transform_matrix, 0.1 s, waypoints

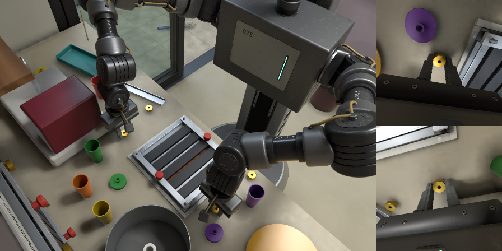R 533 -234 20, -1 0 -100, 99 -12 -1, 24. L 539 158 20, 0 0 -100, -12 -99 0, 24. Base. Camera 855 281 886, -46 -35 -82, -64 77 3
right matrix: 0.117 0.993 -0.006 0.533 0.993 -0.117 0.001 -0.234 0.001 -0.006 -1.000 0.020; gripper: 0.024
left matrix: 0.993 -0.118 -0.001 0.539 -0.118 -0.993 0.003 0.158 -0.002 -0.003 -1.000 0.020; gripper: 0.024
base: 0.000 0.000 0.000

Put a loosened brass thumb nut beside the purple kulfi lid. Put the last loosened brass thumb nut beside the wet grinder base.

right matrix: 0.112 0.994 -0.004 0.533 0.994 -0.112 0.000 -0.235 0.000 -0.004 -1.000 0.018; gripper: 0.018
left matrix: 0.993 -0.117 -0.001 0.539 -0.117 -0.993 0.004 0.157 -0.002 -0.003 -1.000 0.018; gripper: 0.018
